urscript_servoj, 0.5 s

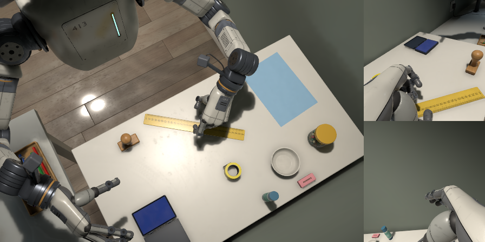R joints 26 42 -1 119 -115 59 -122, 497 -138 1073, 27 84 -47, 96 -20 20, 96, tips 15 -12 123, 21 106 124, 4 106 125, -13 107 122, -28 104 102. L joints 5 35 2 120 75 -86 1, 354 133 871, -26 -41 -87, -82 57 -3, 29, tips 16 -16 107, 16 -77 107, 6 -44 75, -10 -40 66, -21 -39 59. Torso joints 529. Camera 572 -38 1805, -23 14 -96, 49 87 1
servoj([0.4516, 0.7310, -0.0204, 2.0808, -1.9985, 1.0362, -2.1371]) # right
rq_move(0) # right
set_thumb([0.015, -0.012, 0.123]) # right
set_index([0.021, 0.106, 0.124]) # right
set_middle([0.004, 0.106, 0.125]) # right
set_ring([-0.013, 0.107, 0.122]) # right
set_little([-0.028, 0.104, 0.102]) # right
servoj([0.0958, 0.6186, 0.0342, 2.0946, 1.3105, -1.4999, 0.0161]) # left
rq_move(178) # left
set_thumb([0.016, -0.016, 0.107]) # left
set_index([0.016, -0.077, 0.107]) # left
set_middle([0.006, -0.044, 0.075]) # left
set_ring([-0.010, -0.040, 0.066]) # left
set_little([-0.021, -0.039, 0.059]) # left
set_torso([0.529])

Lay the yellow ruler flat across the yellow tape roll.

servoj([0.1187, 0.6172, -0.0301, 2.0719, 1.3248, -1.5296, -0.0275]) # left
set_thumb([0.015, -0.016, 0.107]) # left
set_middle([0.006, -0.043, 0.075]) # left
set_ring([-0.010, -0.041, 0.066]) # left
